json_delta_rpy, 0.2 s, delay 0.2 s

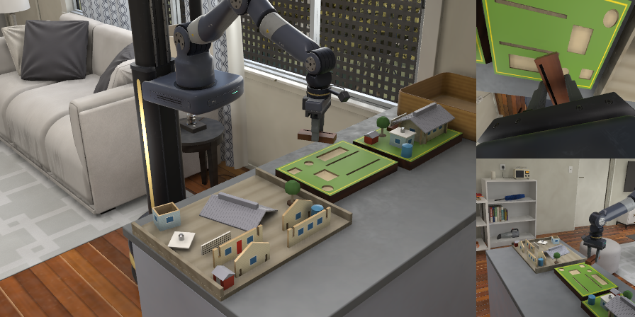R 673 -123 121, 0 0 -100, 28 -96 0, 37. Base. Camera 1495 -1465 822, -58 68 -44, 77 63 -3

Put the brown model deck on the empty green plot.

{"arm": {"position": {"x": 2.2, "y": 14.5, "z": -6.4}, "rotation": {"roll": -0.1, "pitch": 0.1, "yaw": 12.6}, "grip": 0.23}}
